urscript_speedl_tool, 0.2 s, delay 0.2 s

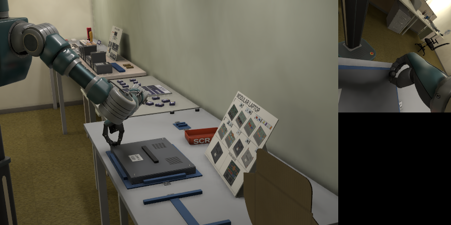R -252 649 1839, -1 100 1, -98 -1 19, 16, tips 15 31 125, 24 61 126, 6 62 125, -10 43 56, -22 41 51. Base. Camera 704, -1 28 96, 100 4 0

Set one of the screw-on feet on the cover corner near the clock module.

speedl(in_tool([0.001, -0.001, 0.014, 0.00, 0.00, 0.00]), a=5)
rq_move(252)
set_thumb([0.000, 0.000, 0.000])
set_index([0.000, 0.000, 0.000])
set_middle([0.000, 0.000, 0.000])
set_ring([0.000, 0.000, 0.000])
set_little([0.000, 0.000, 0.000])
set_base([0.000, 0.000, 0.00])
